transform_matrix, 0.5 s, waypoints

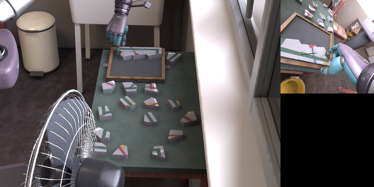R 559 244 37, -2 -2 -100, -53 -85 3, 37, tips 15 11 124, 15 83 125, 7 44 73, -10 40 63, -21 39 58. Base. Camera 235 -1382 1052, 20 77 -60, 97 -24 1
matrix: 0.848 -0.530 -0.017 0.559 -0.530 -0.848 -0.025 0.244 -0.002 0.030 -1.000 0.037; gripper: 0.037; thumb: 0.015 0.011 0.124; index: 0.015 0.083 0.125; middle: 0.007 0.044 0.073; ring: -0.010 0.040 0.063; little: -0.021 0.039 0.058
base: 0.000 0.000 0.000

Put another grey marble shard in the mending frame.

matrix: 0.848 -0.530 -0.017 0.555 -0.530 -0.848 -0.025 0.226 -0.002 0.030 -1.000 0.072; middle: 0.007 0.044 0.074; ring: -0.010 0.040 0.065; little: -0.021 0.039 0.060
